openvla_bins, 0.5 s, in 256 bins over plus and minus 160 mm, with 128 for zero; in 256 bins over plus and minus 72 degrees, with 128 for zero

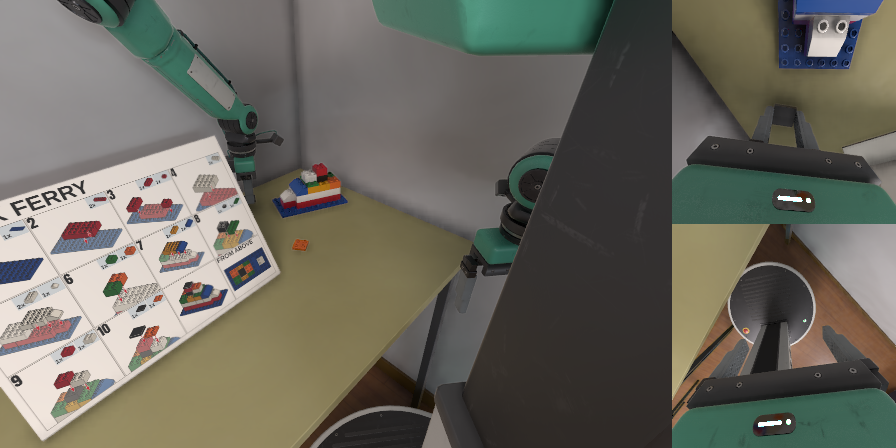R 247 114 515, -1 83 56, 99 -6 10, 110. L -233 -77 917, -1 83 56, 26 54 -80, 31. Base. Camera 491, 1 -83 -56

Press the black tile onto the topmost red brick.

128 128 128 128 128 128 255 138 64 88 128 123 125 36 128 128 128
